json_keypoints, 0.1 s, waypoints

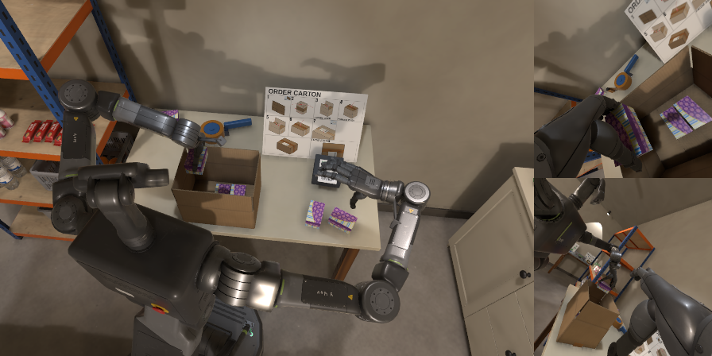R 380 -363 1171, 0 71 -71, 0 71 71, 96, tips 15 -36 106, 21 130 107, 4 131 108, -12 131 105, -30 124 85. L 404 119 1076, -18 9 -98, -94 -31 14, 95, tips 15 9 124, 21 -102 125, 4 -100 126, -13 -101 122, -28 -97 106. Base. Camera -220 -386 2047, 53 21 -82, 37 -93 0
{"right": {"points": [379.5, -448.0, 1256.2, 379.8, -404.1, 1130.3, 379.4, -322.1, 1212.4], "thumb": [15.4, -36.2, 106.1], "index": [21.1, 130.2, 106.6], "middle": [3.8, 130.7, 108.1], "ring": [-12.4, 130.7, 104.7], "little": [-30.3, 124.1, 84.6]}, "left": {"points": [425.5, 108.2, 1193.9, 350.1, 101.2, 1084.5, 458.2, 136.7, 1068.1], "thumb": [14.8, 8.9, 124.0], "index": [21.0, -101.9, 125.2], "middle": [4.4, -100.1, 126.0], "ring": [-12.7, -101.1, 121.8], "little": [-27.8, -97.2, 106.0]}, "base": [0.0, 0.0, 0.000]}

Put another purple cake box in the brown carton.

{"right": {"points": [380.2, -447.1, 1256.2, 380.3, -403.2, 1130.4, 380.0, -321.2, 1212.4], "thumb": [15.6, -36.2, 106.3], "index": [21.1, 130.7, 106.6], "middle": [4.1, 130.8, 108.7], "little": [-30.2, 125.5, 83.7]}, "left": {"points": [425.4, 108.8, 1131.2, 357.3, 104.0, 1020.6, 450.9, 134.7, 1006.4], "thumb": [14.8, -19.7, 127.8], "index": [20.9, -87.5, 128.3], "middle": [4.4, -94.8, 126.0], "ring": [-12.7, -97.3, 122.8], "little": [-27.8, -98.1, 105.5]}, "base": [0.6, 0.3, 0.000]}
